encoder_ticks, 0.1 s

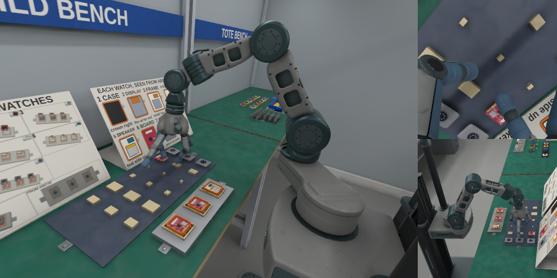R joints 54 -65 26 98 -10 54 21, 551 -22 863, 0 11 -99, 100 -4 -1, 38, tips 0 -29 157, 124 0 138, 0 28 158, -124 0 138. Torso joints 526. Base. Camera 161 519 1253, 38 -82 -42, -88 -46 9
2666,1313,2348,3168,1931,2660,2288,38,0,-29,157,124,0,138,0,28,158,-124,0,138,526,0,0,2048

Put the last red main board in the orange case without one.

2633,1401,2415,3066,1925,2695,2243,38,0,-29,157,124,0,138,0,28,158,-124,0,138,526,0,0,2048
